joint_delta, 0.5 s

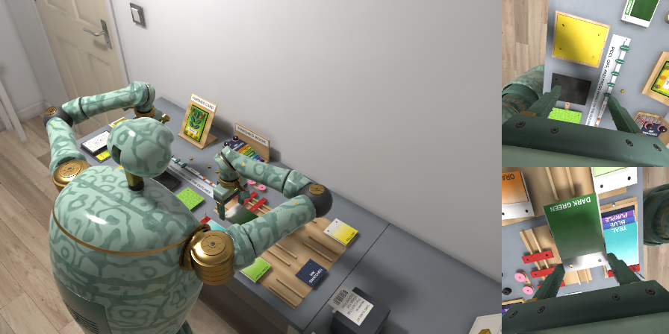R joints 106 29 -91 122 -124 110 -22, 408 -81 83, 0 -1 -100, -99 17 -1, 80. L joints 108 64 -78 116 144 -129 0, 463 306 161, 1 0 -100, 99 -16 0, 88. Torso joints 210. Base. Camera -339 -621 1096, 63 39 -67, 53 -85 0

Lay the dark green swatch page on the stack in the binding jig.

R477354521538477523669495 L500499500500500500500500 B500500500
